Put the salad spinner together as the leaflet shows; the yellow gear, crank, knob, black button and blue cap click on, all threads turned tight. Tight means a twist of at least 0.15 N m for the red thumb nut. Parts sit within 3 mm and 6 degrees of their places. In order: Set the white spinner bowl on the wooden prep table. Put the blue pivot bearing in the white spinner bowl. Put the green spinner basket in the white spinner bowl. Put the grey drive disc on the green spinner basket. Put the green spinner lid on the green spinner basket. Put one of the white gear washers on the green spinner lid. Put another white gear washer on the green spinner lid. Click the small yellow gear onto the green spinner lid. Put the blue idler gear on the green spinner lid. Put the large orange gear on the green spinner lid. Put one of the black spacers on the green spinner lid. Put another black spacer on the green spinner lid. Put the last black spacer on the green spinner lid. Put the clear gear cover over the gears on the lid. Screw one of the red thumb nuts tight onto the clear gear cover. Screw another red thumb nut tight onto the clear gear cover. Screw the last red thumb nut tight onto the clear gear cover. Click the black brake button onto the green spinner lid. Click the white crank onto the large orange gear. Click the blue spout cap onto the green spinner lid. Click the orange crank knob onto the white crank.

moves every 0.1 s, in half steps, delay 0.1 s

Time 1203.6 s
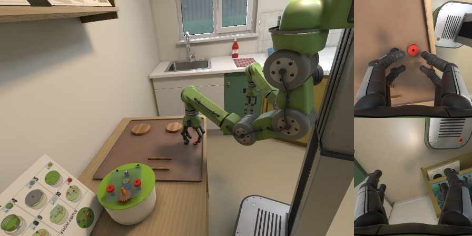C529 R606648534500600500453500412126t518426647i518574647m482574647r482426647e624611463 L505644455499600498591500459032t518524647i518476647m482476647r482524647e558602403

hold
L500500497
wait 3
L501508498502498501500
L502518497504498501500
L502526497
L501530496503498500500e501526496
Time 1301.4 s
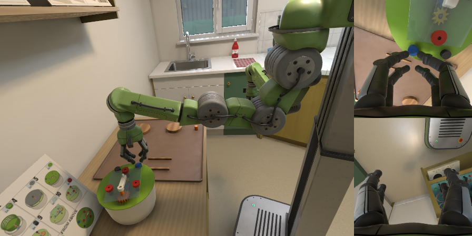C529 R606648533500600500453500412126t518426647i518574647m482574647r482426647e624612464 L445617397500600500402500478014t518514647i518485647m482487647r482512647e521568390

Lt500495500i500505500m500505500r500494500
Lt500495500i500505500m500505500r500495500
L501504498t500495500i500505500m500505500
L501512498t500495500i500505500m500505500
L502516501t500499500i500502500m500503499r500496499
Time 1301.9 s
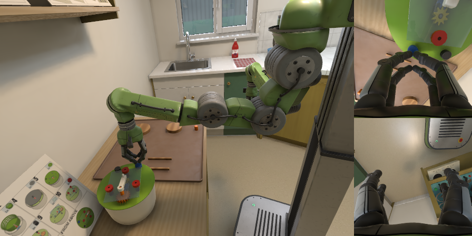C529 R606648533500600500453500412126t518426647i518574647m482574647r482426647e624612464 L445618397500600500402500478000t518507647i518492647m482492647r482506648e521568390

L502514501t500495498i500508497m500509496r500491496
L503512500t500491496i500514494m500515493r500485493
L503516500t500488494i500518491m500519490r500481490
hold
Li500516492
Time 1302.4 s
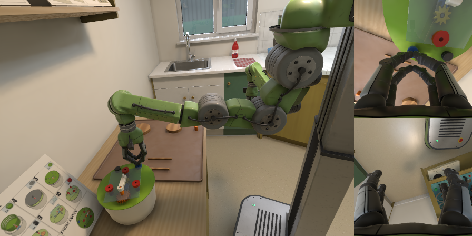C529 R606648533500600500453500412126t518426647i518574647m482574647r482426647e624612464 L445620397499600500402499478000t518505646i518494646m482494647r482505647e521569390

L503510500
L503504500
L503500500
L503496500
hold
L503496500m500518491
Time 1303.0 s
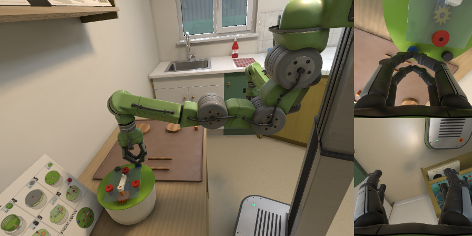C529 R606648533500600500453500412126t518426647i518574647m482574647r482426647e624612464 L445620397500600500402500478000t518505646i518494646m482494647r482505647e521569390

L503496500500500500500
hold
hold
L507490507
L514480518
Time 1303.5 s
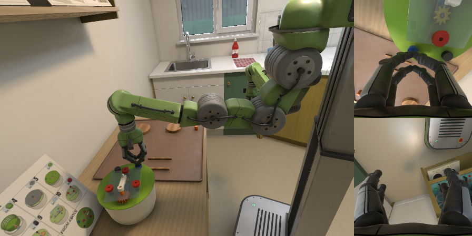C529 R606648533500600500453500412126t518426647i518574647m482574647r482426647e624612464 L445619397500600500402500478000t518505646i518494646m482494647r482505647e521569390

L528480540500498500500t500494497i500510495m500512494r500488493
L543490560500494500500t500507499i500496499m500496498r500504497
L556500583500490500500t500518500i500484500m500483499r500517499
L566506597500488497500t500518500i500481501m500481500r500519500
L570510605500488497500t500512501
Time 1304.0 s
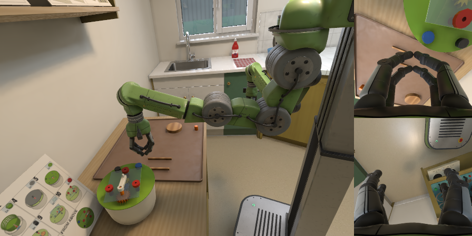C529 R606648533500600500453500412126t518426647i518574647m482574647r482426647e624612464 L453617409499600500403499474006t518512646i518490645m482490645r482510645e527570394

L569514606501488498500i500493501m500493501r500507501e541518535
L570518607501488498500e539520535
L570518605500486500500e534520535
L571520603501486498500m500501500
L570520605501486498500t500499500i500501500r500499500
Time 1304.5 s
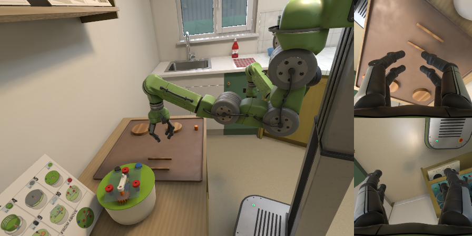C529 R606648533500600500453500412126t518426647i518574647m482574647r482426647e624612464 L470621437500600499407500464033t518524646i518476647m482475647r482524647e538576404

L570522605501488498500
L568522603503488500500
L568526603503488500500
L568528603503486500500
L568530601500486500500
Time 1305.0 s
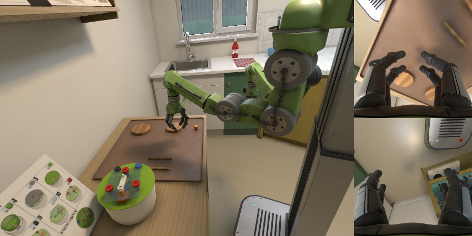C529 R606648534500600500453500412126t518426647i518574647m482574647r482426647e624612464 L488627464500600499412500453031t518523646i518476647m482476647r482524647e543582414

L568532601500488500500
L564534593503490500500
L555534581504490501500e512508541
L542532562
L532530545503498500500
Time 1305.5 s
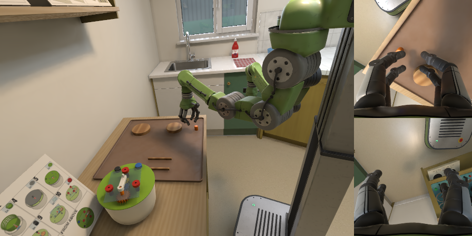C529 R606648534500600500453500412126t518426647i518574647m482574647r482426647e624612464 L504636490500600499417499444031t518523646i518476647m482476647r482524647e547585427

L519526526
L509520511
L502510501
hold
hold
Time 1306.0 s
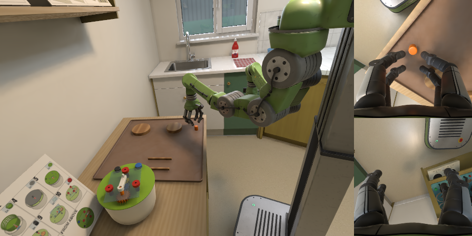C529 R606648534500600500453500412126t518426647i518574647m482574647r482426647e624612464 L509642497500600499418500443031t518523646i518476647m482476647r482524647e548587431

hold
hold
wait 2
L498498496
hold
L499498494
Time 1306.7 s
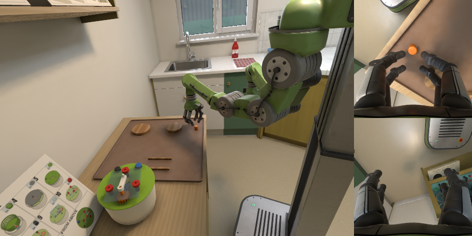C529 R606648534500600500453500412126t518426647i518574647m482574647r482426647e624612464 L508642497500600500418500443031t518523646i518476647m482476647r482524647e548587431

hold
hold
L501508498
L503520500
L504530501
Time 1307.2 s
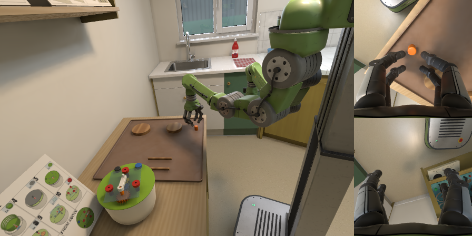C529 R606648534500600500453500412126t518426647i518574647m482574647r482426647e624612464 L508643496500600500418500443031t518523646i518476647m482476647r482524647e548587431

L503532500
L502526497
L502516497
L502506497
hold
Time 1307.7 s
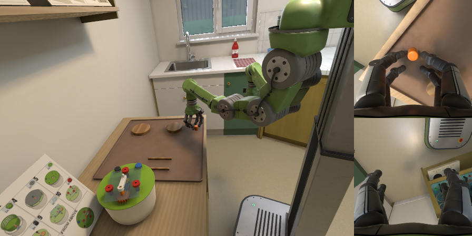C529 R606648534500600500453500412126t518426647i518574647m482574647r482426647e624612464 L509650497501600500418500443031t518523646i518476647m482476647r482524647e548590431

hold
Lt500495500i500505500m500505500r500495500
hold
Lt500495500i500505500m500505500r500495500
Lt500495500i500506500m500505500r500495500
Lt500495500i500505500m500505500r500495500
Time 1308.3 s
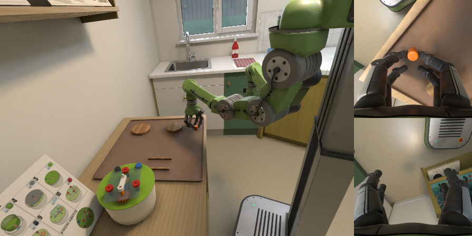C529 R606648534500600500453500412126t518426647i518574647m482574647r482426647e624612464 L509649497500600500418500443021t518518646i518481647m482481647r482519647e548590431

Lt500501500i500501500m500505500r500495500
Lt500501500m500505500r500494500
Lm500505500r500494500
Lm500505500r500494500
Lm500505500r500494500
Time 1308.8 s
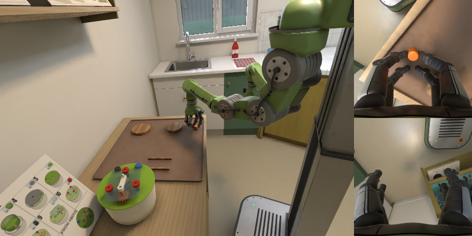C529 R606648534500600500453500412126t518426647i518574647m482574647r482426647e624612464 L509649497500600500418500443020t518518647i518482647m482488647r482511647e548590431

Lm500505500r500494500
Lm500505500
Lt500491497i500513496m500510495r500490495
Lt500484494i500523490m500520489r500480488
Lt500479490i500530484m500527482r500472481
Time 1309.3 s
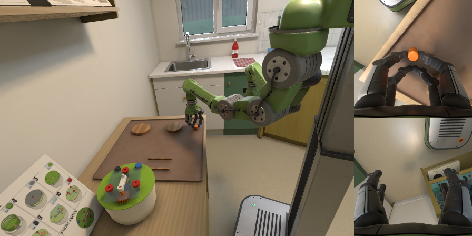C529 R606648534500600500453500412126t518426647i518574647m482574647r482426647e624612464 L509649497500600500418500443018t518517647i518483647m482493647r482506647e548590431

Li500529485m500526484r500474483
Lt500479490i500529485m500527484r500473483
hold
hold
L500488497
L497476493500500503500
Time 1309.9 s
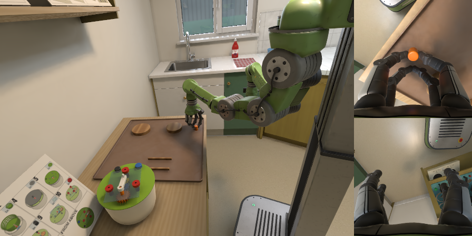C529 R606648534500600500453500412126t518426647i518574647m482574647r482426647e624612464 L509649497500600500418500443015t518516646i518485646m482494646r482504646e548590431

L488462476
L477456456
L460450432
L447448413
L439446400498498499500
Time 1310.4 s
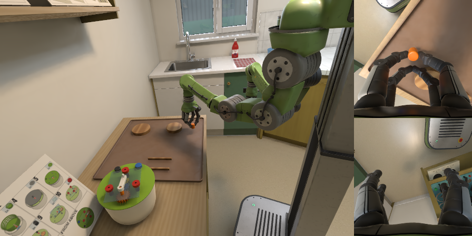C529 R606648534500600500453500412126t518426647i518574647m482574647r482426647e624612464 L503639487499600501418500443015t518516646i518485646m482494646r482504646e548589425

L436448394
L433450390
L432452389
L432454389
L431456387e478464459
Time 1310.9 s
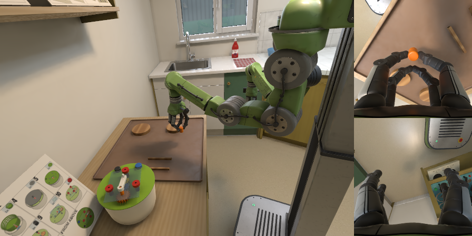C529 R606648534500600500453500412126t518426647i518574647m482574647r482426647e624612464 L486626460499600501418500442015t518516646i518485646m482494646r482504646e544584413

Re500500500 L431458387e474460461
L431460387
L431460387
L431460387
L431460387
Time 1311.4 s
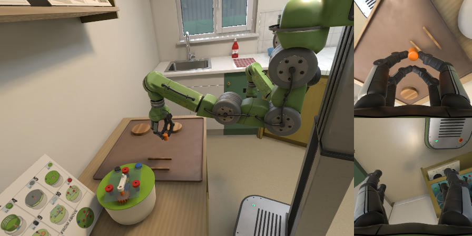C529 R606648534500600500453500412126t518426647i518574647m482574647r482426647e624612464 L468616431500600501418500442015t518516646i518485646m482494646r482504646e537575402

L431462387
L432464389499498502500
L432464389
L431466387
L435468389
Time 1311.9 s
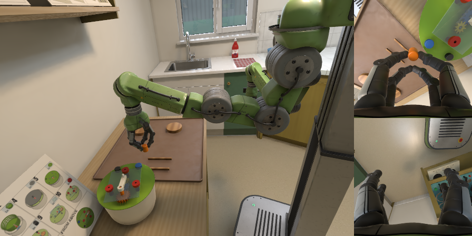C529 R606648533500600500453500412126t518426647i518574647m482574647r482426647e624612464 L450607401500600501419500442015t518516646i518485646m482494646r482504646e525566393

L440474398
L447478410
L455486428
L465492445
L480500466
